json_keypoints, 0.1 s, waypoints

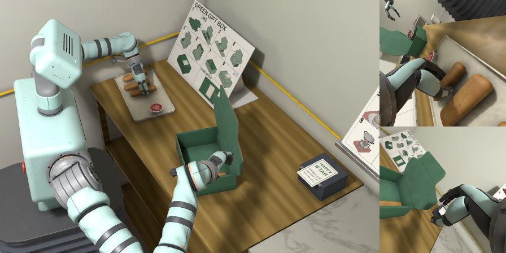R 462 -192 236, 35 23 -91, 75 51 42, 40, tips 12 13 105, 18 66 105, 4 66 105. L 388 497 20, 16 1 -99, -9 100 0, 24, tips 13 -20 104, 17 -56 105, 3 -57 105. Base. Camera 65 -1131 1372, 22 69 -69, 95 -32 -2
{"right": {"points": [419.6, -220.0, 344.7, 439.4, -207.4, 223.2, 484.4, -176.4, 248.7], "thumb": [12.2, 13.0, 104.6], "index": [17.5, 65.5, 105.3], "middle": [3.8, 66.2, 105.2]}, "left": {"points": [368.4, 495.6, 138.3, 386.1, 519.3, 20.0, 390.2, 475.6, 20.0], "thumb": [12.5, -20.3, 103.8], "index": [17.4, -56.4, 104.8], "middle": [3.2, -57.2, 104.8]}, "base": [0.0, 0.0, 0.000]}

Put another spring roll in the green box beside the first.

{"right": {"points": [419.5, -219.6, 344.6, 439.6, -207.1, 223.1, 484.4, -176.0, 248.7], "thumb": [12.5, 12.1, 104.1], "index": [17.6, 65.9, 105.3], "middle": [3.8, 65.9, 105.2]}, "left": {"points": [378.9, 453.2, 203.0, 397.2, 468.4, 84.5, 399.8, 440.3, 84.7], "thumb": [12.9, -25.7, 102.7], "index": [17.1, -52.3, 103.9], "middle": [3.2, -56.2, 104.6]}, "base": [0.0, -0.1, 0.000]}
